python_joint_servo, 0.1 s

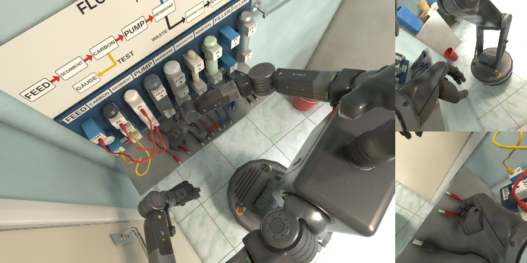R joints 64 0 -86 56 -99 45 154, 491 145 19, 0 0 -100, 24 97 0, 20, tips 15 29 124, 24 64 126, 6 65 125, -10 40 66, -22 39 60. L joints 45 73 -66 105 -69 73 86, 297 307 61, 0 0 -100, 42 91 0, 20, tips 15 -29 125, 24 -64 125, 6 -65 125, -10 -40 66, -22 -39 60. Torso joints 377. Base. Camera 151 279 972, 31 -23 -92, -79 -61 -11
right.servo_j([1.125, -0.006, -1.496, 0.983, -1.724, 0.786, 2.692])
right.gripper.move(0.020)
right.move_thumb(0.015, 0.029, 0.124)
right.move_index(0.024, 0.064, 0.126)
right.move_middle(0.006, 0.065, 0.125)
right.move_ring(-0.010, 0.040, 0.066)
right.move_little(-0.022, 0.039, 0.060)
left.servo_j([0.789, 1.270, -1.155, 1.835, -1.206, 1.282, 1.506])
left.gripper.move(0.020)
left.move_thumb(0.015, -0.029, 0.125)
left.move_index(0.024, -0.064, 0.125)
left.move_middle(0.006, -0.065, 0.125)
left.move_ring(-0.010, -0.040, 0.066)
left.move_little(-0.022, -0.039, 0.060)
torso.move(0.377)
base.move(0.000, 0.000, 0.000)

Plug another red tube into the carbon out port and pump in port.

right.servo_j([1.151, 0.000, -1.489, 1.015, -1.715, 0.815, 2.703])
right.move_index(0.024, 0.064, 0.125)
right.move_middle(0.006, 0.064, 0.125)
right.move_ring(-0.010, 0.040, 0.067)
right.move_little(-0.021, 0.039, 0.060)
left.move_thumb(0.015, -0.029, 0.124)
left.move_middle(0.006, -0.065, 0.126)
left.move_ring(-0.010, -0.040, 0.067)
left.move_little(-0.021, -0.039, 0.060)
base.move(0.000, 0.000, -0.001)
